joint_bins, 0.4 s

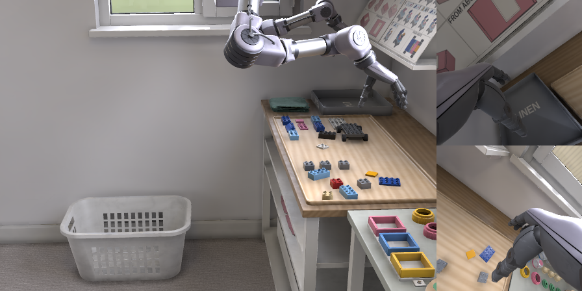R joints -24 51 126 27 -58 32, 397 -406 254, 0 0 -100, 100 0 0, 96, tips 15 -12 123, 26 105 124, 5 106 125, -16 106 122, -40 102 103. L joints 2 27 112 22 -75 11, 487 387 254, 0 0 -100, -100 -1 0, 96, tips 15 12 123, 26 -105 124, 5 -106 125, -11 -39 67, -27 -38 61. Torso joints 735. Base. Camera -136 -2076 732, 3 94 -34, 100 -3 -1

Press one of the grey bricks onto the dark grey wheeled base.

128 128 128 128 128 128 255 128 128 128 128 128 128 128 128 128 128 128 128 128 128 128 138 103 98 85 137 162 197 128 117 128 127 139 129 128 139 128 128 128 128 128 128 128 128 128 128 128
